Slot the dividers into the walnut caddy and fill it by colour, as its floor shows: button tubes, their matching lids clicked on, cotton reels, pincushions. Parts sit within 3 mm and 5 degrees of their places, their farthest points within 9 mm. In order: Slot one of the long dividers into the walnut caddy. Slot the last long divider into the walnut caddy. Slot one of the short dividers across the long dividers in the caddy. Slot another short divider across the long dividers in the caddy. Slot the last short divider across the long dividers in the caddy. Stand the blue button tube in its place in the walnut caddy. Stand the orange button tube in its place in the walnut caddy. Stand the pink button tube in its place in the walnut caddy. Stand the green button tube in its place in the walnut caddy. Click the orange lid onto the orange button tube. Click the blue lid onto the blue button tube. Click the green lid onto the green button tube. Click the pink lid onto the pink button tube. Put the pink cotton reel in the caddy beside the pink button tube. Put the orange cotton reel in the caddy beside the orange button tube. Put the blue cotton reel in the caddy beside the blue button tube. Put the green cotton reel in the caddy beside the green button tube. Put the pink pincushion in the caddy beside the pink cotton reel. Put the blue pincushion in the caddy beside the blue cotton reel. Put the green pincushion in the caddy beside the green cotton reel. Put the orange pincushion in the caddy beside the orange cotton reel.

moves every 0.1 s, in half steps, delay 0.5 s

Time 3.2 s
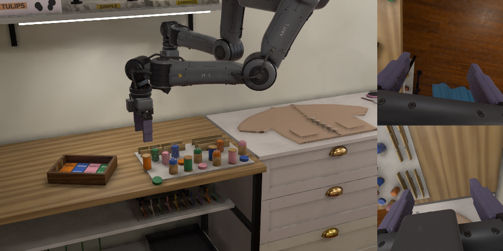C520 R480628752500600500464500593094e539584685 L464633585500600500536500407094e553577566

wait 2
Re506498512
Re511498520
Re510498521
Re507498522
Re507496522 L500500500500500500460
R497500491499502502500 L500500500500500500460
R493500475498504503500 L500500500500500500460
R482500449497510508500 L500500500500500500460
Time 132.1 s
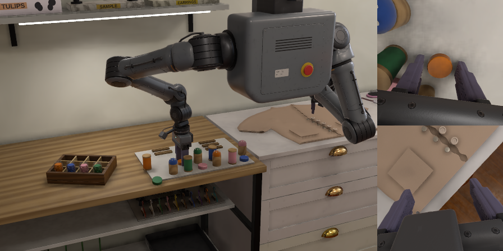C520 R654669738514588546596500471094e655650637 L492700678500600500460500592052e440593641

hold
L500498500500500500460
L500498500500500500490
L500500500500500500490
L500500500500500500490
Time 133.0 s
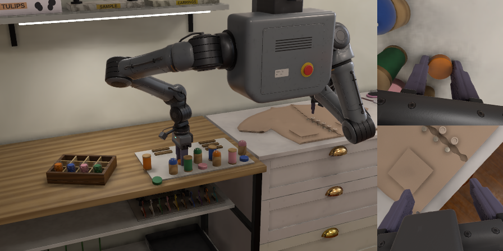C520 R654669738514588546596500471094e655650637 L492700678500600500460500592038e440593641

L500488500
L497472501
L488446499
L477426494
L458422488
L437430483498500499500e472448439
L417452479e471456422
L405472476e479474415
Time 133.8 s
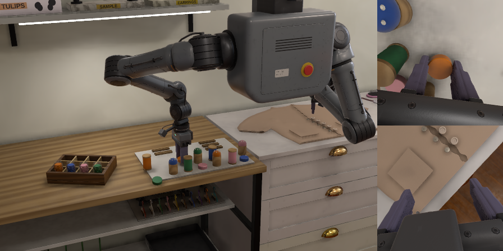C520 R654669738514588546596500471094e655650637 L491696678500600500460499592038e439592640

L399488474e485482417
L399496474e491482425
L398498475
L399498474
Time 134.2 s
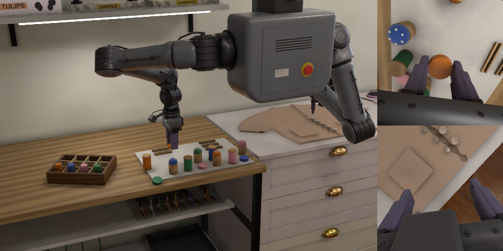C520 R654668738514588546596500471094e655650637 L480680676500600500460500592038e434582630

L398498475
L399498477
L401498475
L401498475
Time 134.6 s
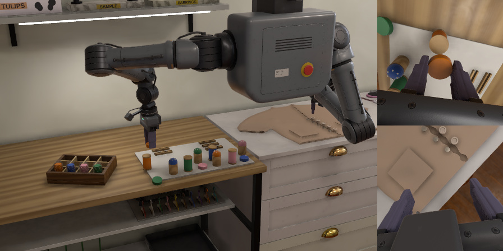C520 R654669738514588546596500471094e655650637 L458677670500600500460500592038e430577612

L398498475
L398498475
L399498474
L399498474
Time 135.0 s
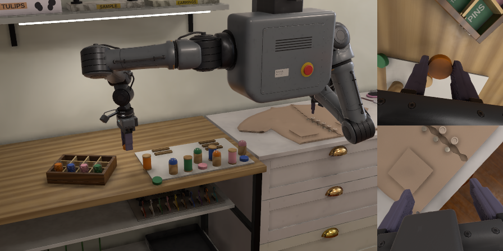C520 R654669738514588546596500471094e655650637 L435677665501600500460500592038e429575600

L399498474e499494516
L399498477
L399496477
L403498474
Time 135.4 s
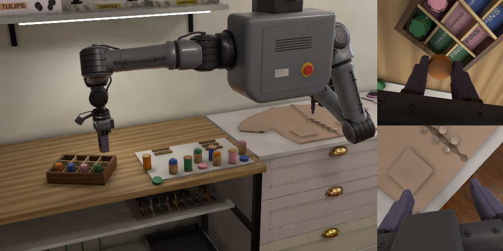C520 R654669738514588546596500471094e655650637 L413676660501600500460500592038e430575596

L411500477
L428506481
L455516488
L479522495
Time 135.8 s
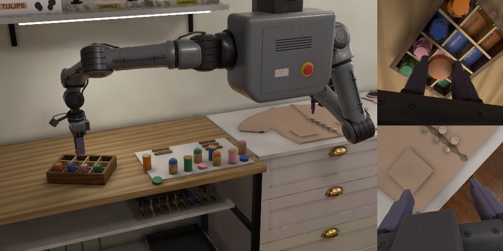C520 R654669738514588546596500471094e655649637 L390676655501600500460500592038e429575600

L494516498
hold
hold
hold
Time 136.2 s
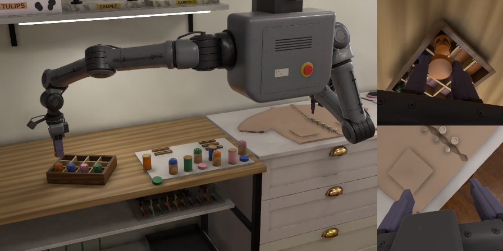C520 R654669738514588546596500471094e655649637 L372677650501600500460500592038e430578612

hold
L500508500
L498516499
L498518499
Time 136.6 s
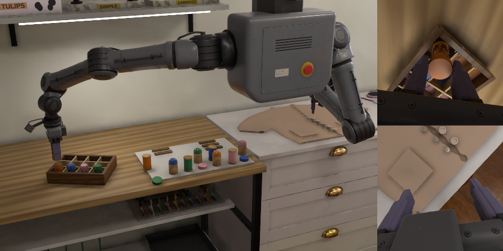C520 R654669738514588546596500471094e655649637 L371679650500600500460500592038e430580616

L500518500
L500516500
L500514500
L503520499
L507524497
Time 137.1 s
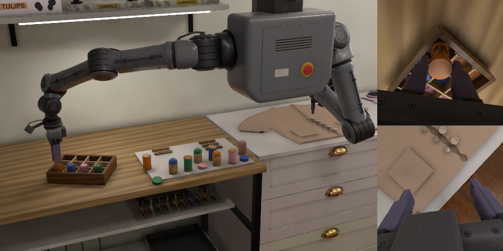C520 R654669738514588546596500471094e655649637 L371681650500600500460500592038e431581617

L509530494
L508520496
L512524496
L515528496
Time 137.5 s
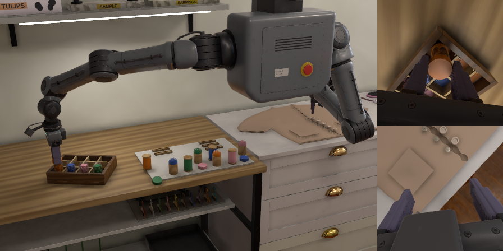C520 R654669738514588546596500471094e655649637 L370683650501600501460500592038e431583618

L515530496
hold
hold
hold
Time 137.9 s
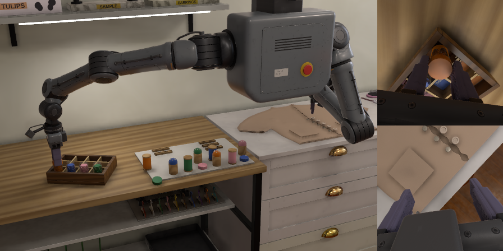C520 R653669738514588546596500471094e654649637 L370685650499600500460500592038e431584618

hold
L511520495
L507512497
L504502498
L501494498
L500494500
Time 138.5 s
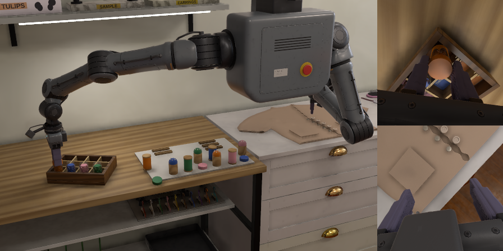C520 R653669738514588546596500470094e654650637 L371685650499600500460499592038e431584617

hold
L498500499
L499504497500500500510
L500504500500500500509
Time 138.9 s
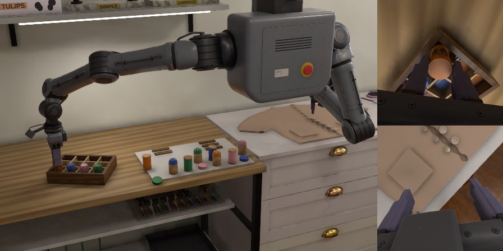C520 R654669738514588546596500471094e655650637 L371685650500600500460500592038e431584618

hold
hold
hold
hold
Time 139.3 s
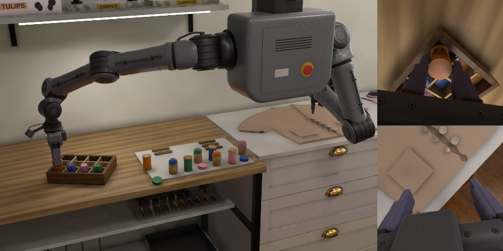C520 R654668738514588546596500471094e655649637 L371685650500600500460500592038e431584619

hold
hold
hold
hold
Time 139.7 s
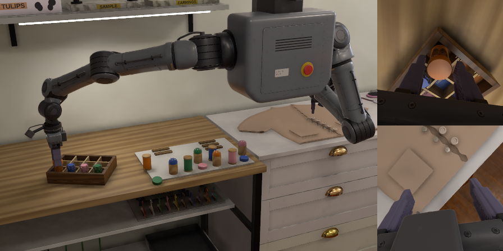C520 R654668738514588546596500471094e655649637 L370685650500600500460500592047e431584619

L500486500
L504470501500500500505
L520456502500502500500
L543454508500508500500
L573470514500516500500
L597490521500524500500
L609500522500530500500e503484443
Re504500501 L611502523501532498500
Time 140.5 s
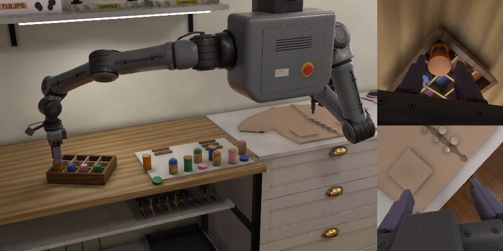C520 R654668738514588546596500471094e655649637 L371682650500600500460500592047e431582617

L608504524499534497500
L607504521499536497500
L603502523501538498500
L600504521500538500500e498494499
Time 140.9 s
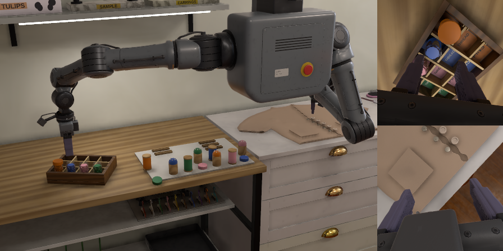C520 R654669738514588546596500471094e655650637 L386675653499600500471500596052e429575601

L596504520500538500500
L594502522499538497500
L592502518499538497500
L590502518500536500500
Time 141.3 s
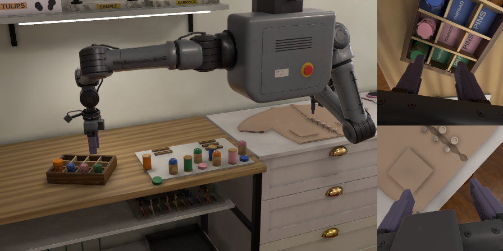C520 R654669738514588545596500471094e655650637 L410675657500600500497500600052e430574594

L590502518500536500500
L590502518500538500500
L585502518500538500500e497498549
L585502518498536499500
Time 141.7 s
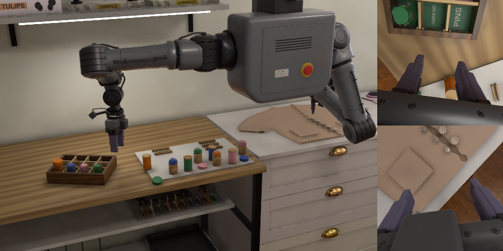C520 R654669738514588546596500471094e656650637 L431676661500600500526500597052e430574596

L584500519499536497500
L585502518501538498500
L586502516500538500500
L587502519500538500500
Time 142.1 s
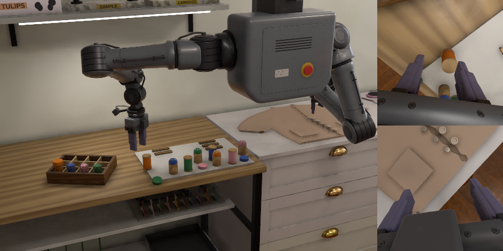C520 R654669738514588546596500470094e656650637 L451676665499600500552500585052e429575603

L587502519500536500500
L588502517500536500500e524508588
L590502518500538500500e531506592
L591502519498538499500e540506596
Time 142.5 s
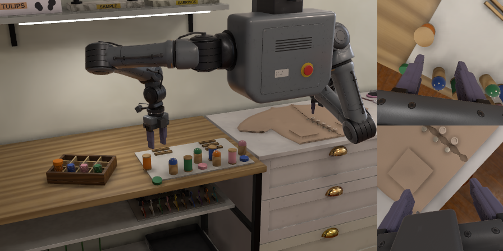C520 R654669738514588546596500470094e656650637 L470676668500600500574500567052e430576616

L591502519498536499500
L593502521500536500500
L598502520501538498500e573492599
L601502519501538498500e583484599
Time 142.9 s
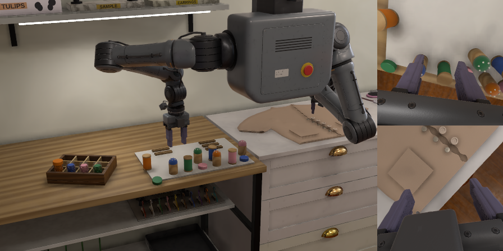C520 R654669738514588546596500470094e656650637 L490677672499600500590500543052e435578634

L601502523500536500500
L606502522500534500500
L607500521500532500500e605496573
L604502521500532500500e610480566
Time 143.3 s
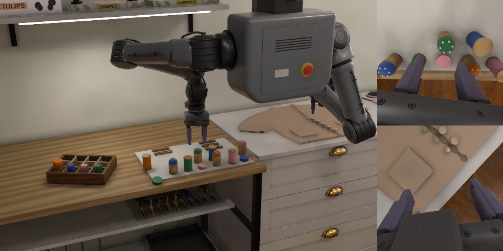C520 R654669738515588546596500470094e656650637 L510677676499600500599501516052e446580656

L593504521500528500500e598490548
L579508516500522500500e578504532
L549516510501514498500
L522522503501508498500
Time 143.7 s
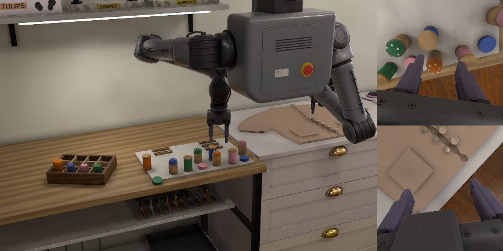C520 R654669738515588546596500470094e655649637 L533678680500600500599500488052e466580675

L504514501
hold
L500500500500500500500
hold
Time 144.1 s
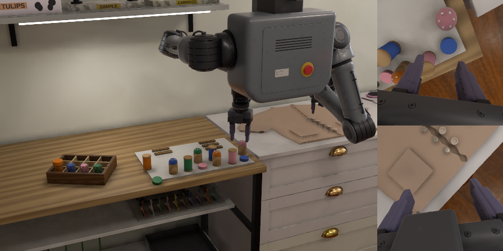C520 R654668738515588546596500471094e655649637 L554679684499600500594501467052e488578686

hold
hold
L500512500
L501526498
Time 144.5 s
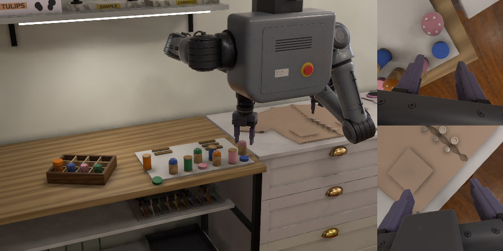C520 R654669738514588546596500471094e655649637 L557682685500600500593500464052e491580687

L501544498
L500558500
L500560500
L500552500
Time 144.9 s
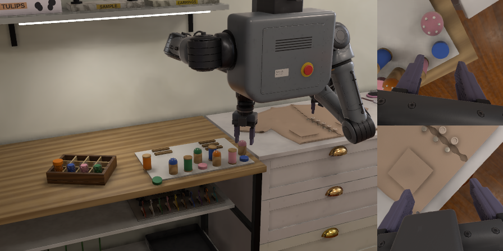C520 R654669738514588546596500471094e655650637 L557682685500600500593500464052e491580687

L500538500
L498524499
L500512500
hold
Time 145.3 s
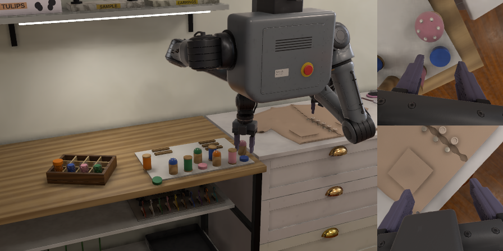C520 R654669738514588546596500471094e655650637 L557693684500600500593500464052e493586686

hold
L500500500500500500460
L500500500500500500460
L500500500500500500460
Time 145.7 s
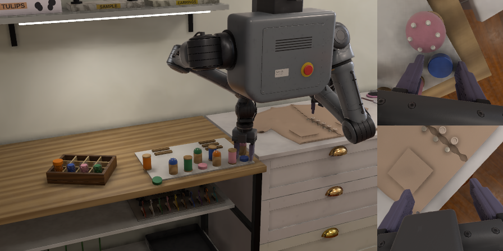C520 R654669738514588546596500471094e655649637 L557700684500600500593500464052e494592685

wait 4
L500500500500500500460
L500500500500500500490
L500500500500500500490
L500500500500500500490
hold
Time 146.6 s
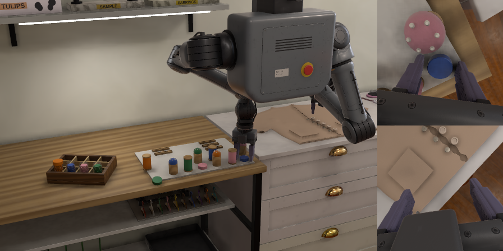C520 R654669738514588546596500471094e655650637 L557701684500600500593500464047e494593685

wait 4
L500486500
L500466500
L497438501
L491420499
L467424494498496499500
L440440488497492501500e440450485
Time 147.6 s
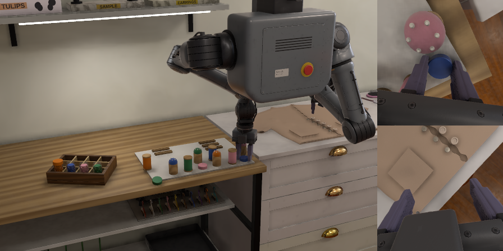C520 R654669738514588546596500471094e655650637 L557700684500600500593500464038e494593685

L414466480499488502500e420462471
L399488477500484500500e404474456
L393496475500482500500e399486442
L391498475500480500500e401484432
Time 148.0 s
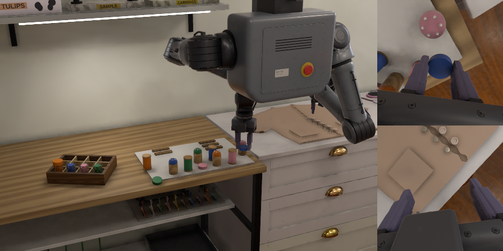C520 R654668738514588546596500471094e655650637 L555686684500600501593500464038e491585686

L393498475500478500500e405486422
Re500500500 L392496476499478502500e411484414
L393498475499476502500e416486407
L392496476500474500500e423482398
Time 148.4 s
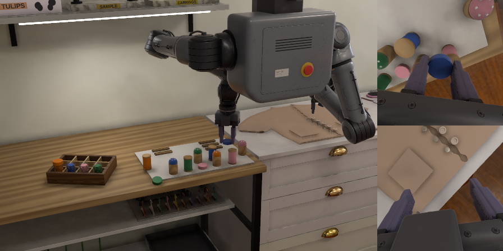C520 R654669738514588546596500471094e655650637 L536679680500600500597500474038e473576680

L393498475500474500500
L395498476500474500500e442500380
L393496475499474502500e451508378
L391496475499474502500
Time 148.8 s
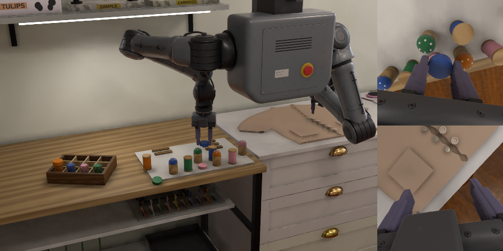C520 R654668738514588546596500471094e656650637 L512679675500600500600500490038e452573663

L392498476500472500500
L394498478500472500500
L393498475500472500500
L392496476502472501500
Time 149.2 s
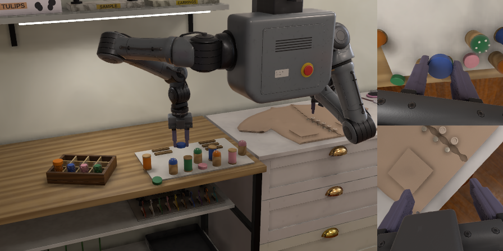C520 R654668738514588546596500471094e656650637 L488678670500600500599500511038e436571639

L392496476501472503500
L394496478499474502500
L394496478500474500500
L393496475500474500500
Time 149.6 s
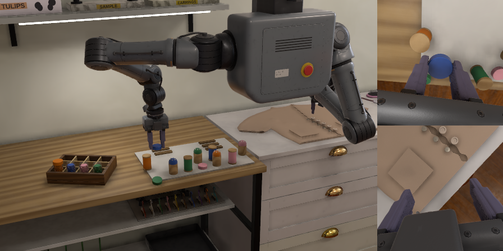C520 R654669738514588546596500471094e655650637 L464677665501600500595500531038e430572614

L393496475499474502500
L394498478499476502500
L394498478500478500500
L392496476502478501500
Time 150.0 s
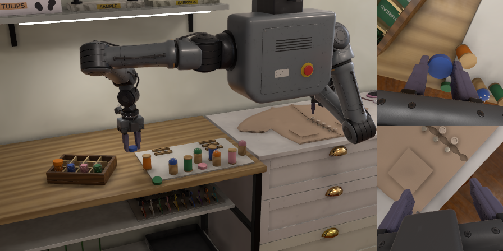C520 R654669738514588546596500471094e655650637 L440676660500600500586500550038e430572598

L393496475501478503500
L397498477499480502500
L406498481500484500500
L419502483499488502500e495496538
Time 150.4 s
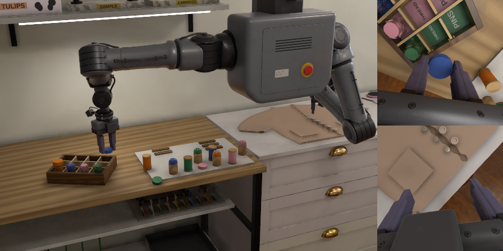C520 R654669738514588546596500471094e656650637 L417676655500600500575500566038e430573592

L449514489499492502500
L476522496501494503500
L495518497
L501506498500500500500
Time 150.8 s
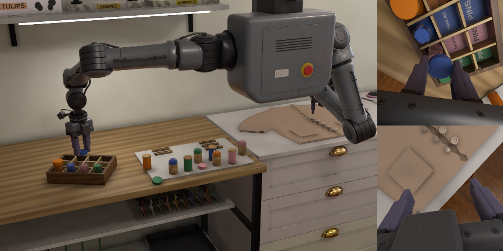C520 R654669738514588546596500471094e656650637 L393675650501600500564500577038e430573595

L500500500
hold
hold
hold
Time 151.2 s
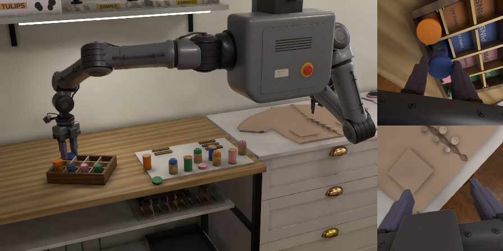C520 R654669738514588546596500471094e655650637 L384678648500600500559500581038e429574601

L500508500
L500518500
L501520498
L500518500
L500518500
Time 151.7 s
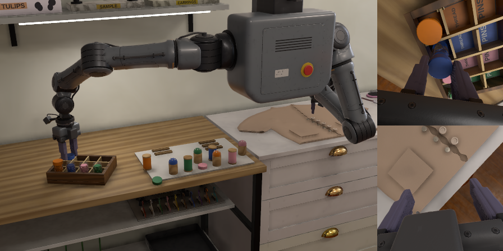C520 R654669738514588546596500471094e655650637 L384679648500600500559500580038e429574602

L500516500
L502512501
L503512499
L506516499
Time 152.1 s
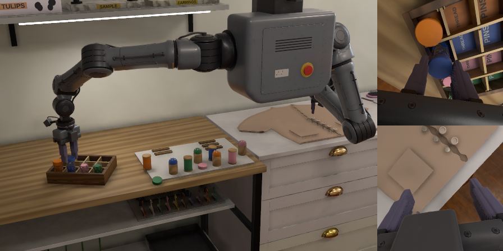C520 R654669738514588546596500471094e656650637 L384682648500600500559500580038e429575603

L507520497
L509524497
L511528495
hold
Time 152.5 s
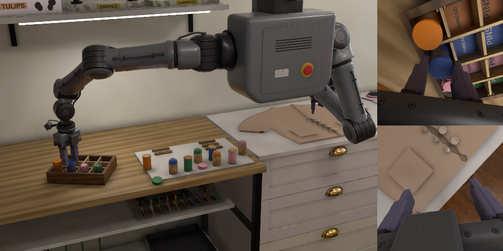C520 R654669738514588546596500471094e656650637 L384685648500600500559500581038e429576604

hold
hold
hold
hold
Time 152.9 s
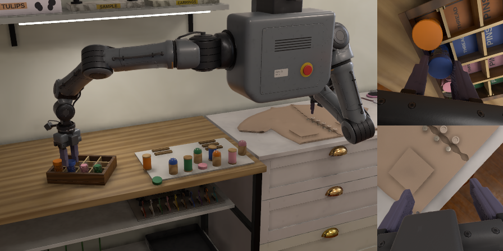C520 R653669738514588546596500471094e655650637 L384685648500600500559500581038e429576604

L509520497
L507512497
L503502499
L500496500
L499494502
hold
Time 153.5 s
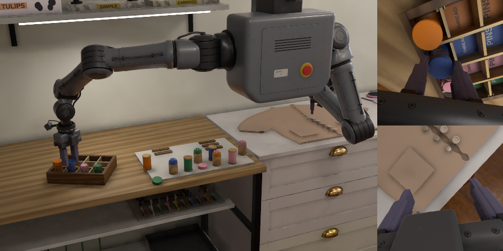C520 R653669738514588546596500471094e655650637 L384685648499600500559500581038e429576603

L499500502
L500504500500500500510
L501504498500500500509
hold
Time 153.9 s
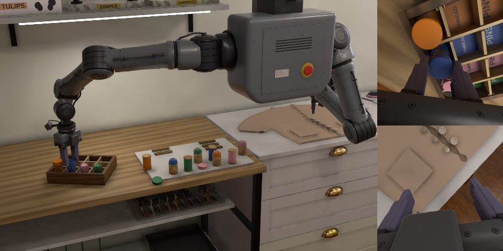C520 R654669738514588546596500470094e656650637 L384685648500600500559500580038e429576604

hold
hold
hold
hold
